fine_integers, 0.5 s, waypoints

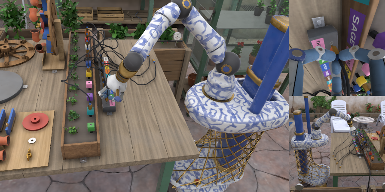R 615 -7 75, 38 -26 -89, 72 -52 46, 8, tips 0 -12 131, 11 6 132, -10 5 131. Base. Camera 697 869 805, -22 -75 -63, -97 21 9
61490,-700,7464,24085,12258,3152,766,0,-1153,13090,1099,632,13249,-1016,491,13106,0,0,0

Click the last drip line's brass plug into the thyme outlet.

61799,-758,6672,24093,12271,3223,0,0,-597,12726,-1,48,12414,-67,47,12406,2,-10,0
